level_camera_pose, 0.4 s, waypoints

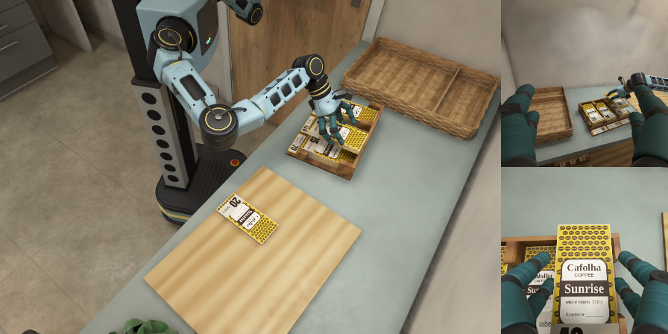R 271 747 719, 53 79 -32, -52 0 -86, 78, tips 19 -47 131, 19 47 131, -19 44 132, -19 -44 132. L 158 460 1255, 59 7 -80, -80 -5 -60, 112, tips 19 66 131, 19 -66 131, -19 -66 131, -19 66 131. Base. Camera 1687, 0 79 62, 100 0 0
R568687430553579468448500414078t500500500i500500500m500500500r500500500 L539615564559507420420495440112t500500500i500500500m500500500r500500500 B500500500

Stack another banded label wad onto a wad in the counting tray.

R576690449553579470451500413078m500490500r500511500
